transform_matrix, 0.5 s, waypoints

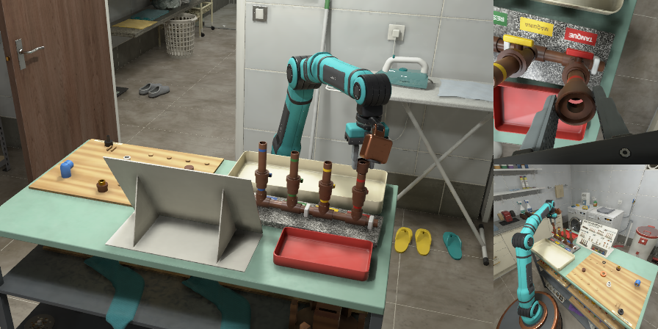R 440 664 1087, 0 0 -100, -80 60 0, 39. Base. Camera 1664 1472 1811, -61 -65 -46, -73 68 2
matrix: -0.600 -0.800 -0.002 0.440 -0.800 0.600 -0.004 0.664 0.004 0.000 -1.000 1.087; gripper: 0.039
base: 0.000 0.000 0.000

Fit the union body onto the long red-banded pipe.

matrix: -0.601 -0.800 -0.001 0.439 -0.800 0.601 -0.002 0.663 0.003 0.000 -1.000 1.055; gripper: 0.029
